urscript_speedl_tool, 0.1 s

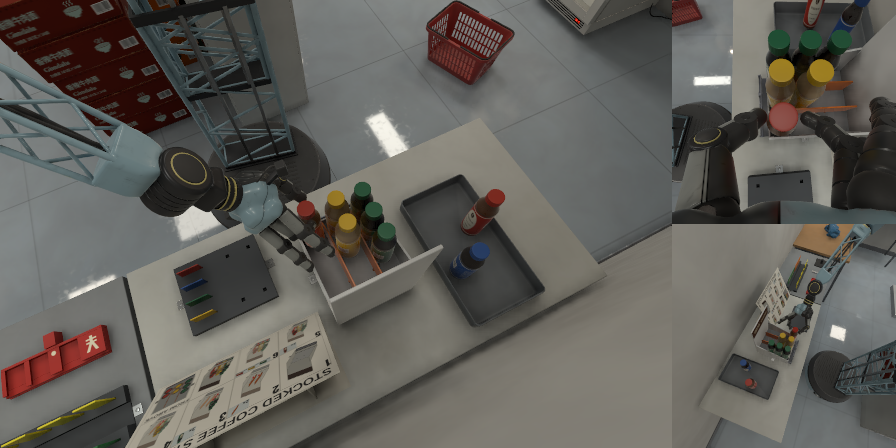R -99 666 303, 59 79 18, 33 -4 -94, 46, tips 0 -36 176, 30 114 165, 0 33 178, -30 116 164. Base. Camera 902, -4 93 38, 100 4 0

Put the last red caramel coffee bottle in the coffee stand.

speedl(in_tool([0.000, 0.000, 0.000, 0.00, 0.00, 0.00]), a=5)
rq_move(177)
set_thumb([0.000, 0.000, 0.000])
set_index([0.000, 0.022, -0.016])
set_middle([0.000, 0.000, 0.000])
set_ring([0.000, 0.016, -0.018])
set_base([0.000, 0.000, 0.00])
